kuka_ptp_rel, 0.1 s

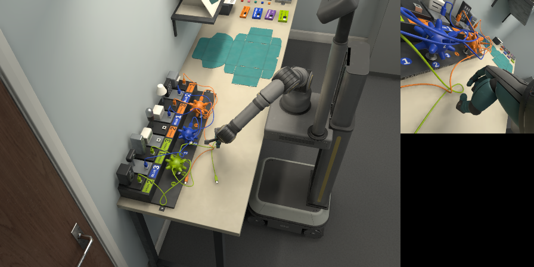R joints -82 45 -32 90 -13 68 134, 371 300 64, 13 4 -99, 34 -94 0, 11, tips 14 22 90, 14 57 91, 5 36 62. Torso joints 573. Base. Camera 37 1383 1491, 23 -60 -77, -96 -28 -7

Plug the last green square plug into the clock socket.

PTP_REL {A1 1.32, A2 2.09, A3 0.25, A4 -1.79, A5 1.25, A6 0.06, A7 0.96}
GRIP(11.8)
